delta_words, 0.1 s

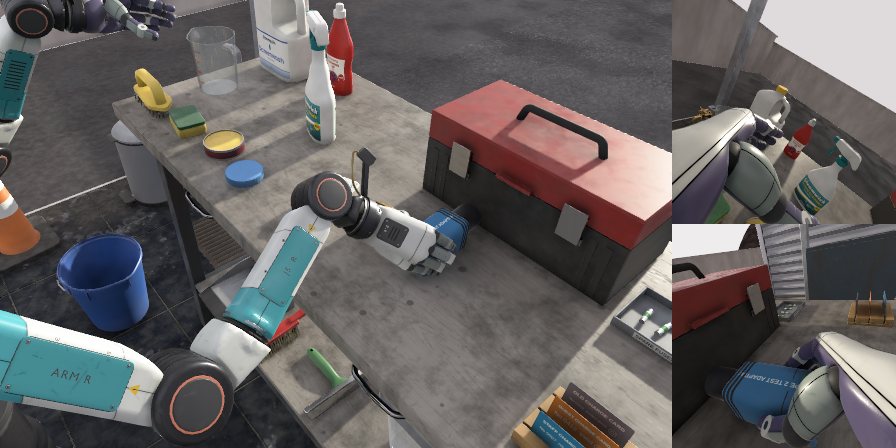R 155 592 641, 49 68 55, 75 0 -67, 55, tips 17 12 123, 20 82 123, 4 82 123, -13 81 119, -27 84 106. L -333 364 1001, 93 38 -5, -7 2 -100, 93, tips 15 10 122, 21 -103 119, 4 -105 123, -13 -106 119, -28 -102 98. Camera 1553, 0 66 75, 100 1 0

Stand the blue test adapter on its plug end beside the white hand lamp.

R left 1 up 21 tipaway 0 close 15t502547481i501469495m500483497r501493499l500498501 L left 1
